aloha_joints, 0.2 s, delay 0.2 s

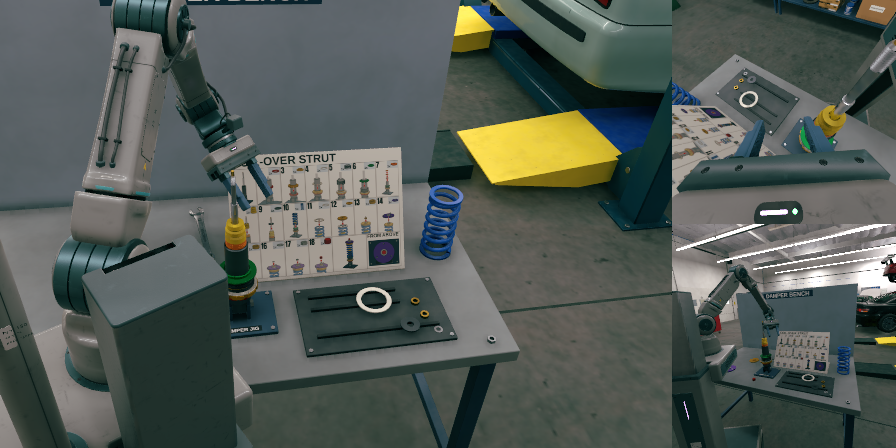R joints 47 38 5 106 -42 73 -29, 264 -380 282, -71 -17 -69, -23 97 0, 56. Torso joints 590. Base. Camera -647 177 1053, 60 -51 -62, -61 -79 6
[0.823, 0.660, 0.084, 1.857, -0.735, 1.268, -0.511, 0.51, 0.590, 0.000, 0.000, 0.000]

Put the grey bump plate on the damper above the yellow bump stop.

[0.944, 0.719, 0.007, 1.867, -0.873, 1.060, -0.602, 0.53, 0.590, 0.000, 0.000, 0.000]
